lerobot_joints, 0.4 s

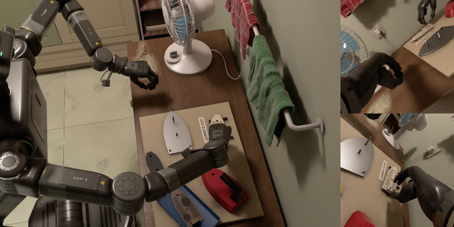R joints 83 23 -93 47 135 -48 -80, 657 -94 65, 22 18 -96, 20 95 23, 26, tips 15 27 124, 24 67 126, 7 67 125, -10 40 66, -21 39 60. L joints 96 66 -123 131 2 -50 95, 455 214 73, 36 -8 -93, -90 21 -37, 20, tips 15 -29 124, 23 -62 126, 6 -65 126, -10 -41 64, -21 -39 58. Torso joints 285. Camera 422 -836 1343, 6 58 -82, 98 -19 -6
{"right_j1.pos": 82.8, "right_j2.pos": 23.3, "right_j3.pos": -92.9, "right_j4.pos": 46.5, "right_j5.pos": 134.9, "right_j6.pos": -48.1, "right_j7.pos": -79.7, "right_grip.pos": 27, "right_thumb_x.pos": 14.9, "right_thumb_y.pos": 26.5, "right_thumb_z.pos": 124.4, "right_index_x.pos": 23.8, "right_index_y.pos": 67.4, "right_index_z.pos": 125.8, "right_middle_x.pos": 6.6, "right_middle_y.pos": 67.0, "right_middle_z.pos": 125.1, "right_ring_x.pos": -9.8, "right_ring_y.pos": 40.3, "right_ring_z.pos": 65.8, "right_little_x.pos": -21.5, "right_little_y.pos": 38.7, "right_little_z.pos": 59.7, "left_j1.pos": 96.0, "left_j2.pos": 65.7, "left_j3.pos": -123.3, "left_j4.pos": 130.5, "left_j5.pos": 1.9, "left_j6.pos": -49.5, "left_j7.pos": 95.4, "left_grip.pos": 21, "left_thumb_x.pos": 14.9, "left_thumb_y.pos": -28.6, "left_thumb_z.pos": 124.2, "left_index_x.pos": 23.3, "left_index_y.pos": -62.4, "left_index_z.pos": 125.7, "left_middle_x.pos": 6.0, "left_middle_y.pos": -65.0, "left_middle_z.pos": 125.6, "left_ring_x.pos": -9.7, "left_ring_y.pos": -40.8, "left_ring_z.pos": 64.0, "left_little_x.pos": -21.4, "left_little_y.pos": -38.9, "left_little_z.pos": 57.8, "t1.pos": 285.3}

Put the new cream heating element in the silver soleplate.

{"right_j1.pos": 80.2, "right_j2.pos": 21.9, "right_j3.pos": -91.5, "right_j4.pos": 43.8, "right_j5.pos": 134.7, "right_j6.pos": -48.1, "right_j7.pos": -82.2, "right_grip.pos": 16, "right_thumb_x.pos": 14.9, "right_thumb_y.pos": 31.8, "right_thumb_z.pos": 124.4, "right_index_x.pos": 23.8, "right_index_y.pos": 60.4, "right_index_z.pos": 125.8, "right_middle_x.pos": 6.6, "right_middle_y.pos": 62.0, "right_middle_z.pos": 125.1, "right_ring_x.pos": -9.9, "right_ring_y.pos": 40.4, "right_ring_z.pos": 65.4, "right_little_x.pos": -21.3, "right_little_y.pos": 38.7, "right_little_z.pos": 59.7, "left_j1.pos": 96.0, "left_j2.pos": 65.7, "left_j3.pos": -123.3, "left_j4.pos": 130.5, "left_j5.pos": 1.9, "left_j6.pos": -49.6, "left_j7.pos": 95.4, "left_grip.pos": 17, "left_thumb_x.pos": 15.0, "left_thumb_y.pos": -31.4, "left_thumb_z.pos": 123.6, "left_index_x.pos": 23.0, "left_index_y.pos": -61.3, "left_index_z.pos": 125.4, "left_middle_x.pos": 6.0, "left_middle_y.pos": -62.9, "left_middle_z.pos": 124.8, "left_ring_x.pos": -9.8, "left_ring_y.pos": -40.9, "left_ring_z.pos": 64.1, "left_little_x.pos": -21.1, "left_little_y.pos": -38.9, "left_little_z.pos": 57.9, "t1.pos": 285.3}
